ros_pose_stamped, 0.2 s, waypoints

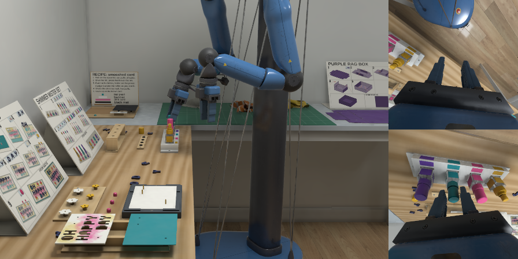R 287 -149 108, 34 -4 -94, 11 99 0, 33. L 270 140 159, 0 0 -100, -6 100 0, 40. Base. Camera 1121 1676 536, -45 -86 -23, -89 46 1
right_pose: {position: {x: 0.2868, y: -0.1487, z: 0.1076}, orientation: {x: 0.056, y: 0.983, z: -0.011, w: 0.174}}
right_gripper: {position: 0.0330}
left_pose: {position: {x: 0.2705, y: 0.1402, z: 0.1587}, orientation: {x: -0.031, y: 1.000, z: 0.001, w: 0.001}}
left_gripper: {position: 0.0400}
base: {forward: 0.0000, left: 0.0000, turn_left: 0.000}

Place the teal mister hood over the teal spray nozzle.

right_pose: {position: {x: 0.2869, y: -0.1487, z: 0.1080}, orientation: {x: 0.056, y: 0.983, z: -0.011, w: 0.174}}
right_gripper: {position: 0.0383}
left_pose: {position: {x: 0.2705, y: 0.1402, z: 0.1589}, orientation: {x: -0.031, y: 1.000, z: 0.001, w: 0.002}}
base: {forward: 0.0001, left: 0.0001, turn_left: 0.000}
